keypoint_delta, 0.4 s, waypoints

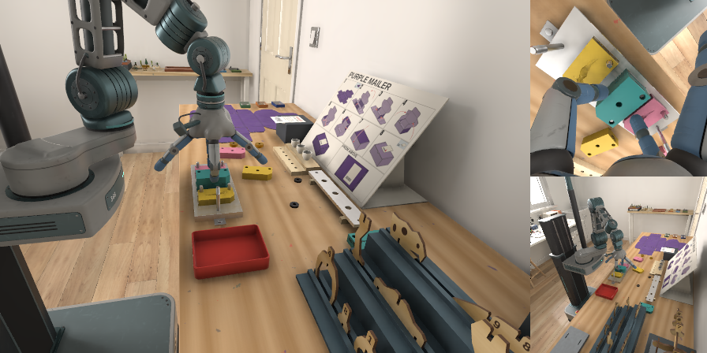R -113 323 652, -1 100 5, -24 -5 97, 52, tips 0 -33 156, 124 0 138, 0 38 160, -126 0 136. Base. Camera 1186, 2 46 89, 100 -5 0

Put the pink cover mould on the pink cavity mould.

R503454549474501454536499542t500476501i500500499m500518497r502500502 B500500500
